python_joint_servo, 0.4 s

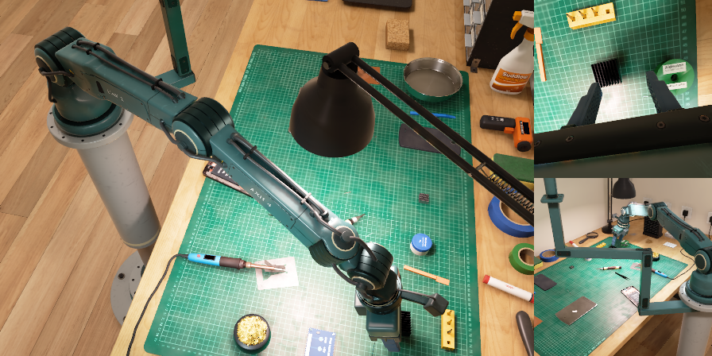R joints -18 77 36 -15 49 -17, 674 271 61, 22 25 -94, 74 -67 0, 62. Camera 814 -69 892, -51 32 -80, 54 84 -1
arm.servo_j([-0.309, 1.349, 0.624, -0.261, 0.857, -0.303])
arm.gripper.move(0.062)

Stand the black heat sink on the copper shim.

arm.servo_j([-0.318, 1.359, 0.610, -0.258, 0.856, -0.297])
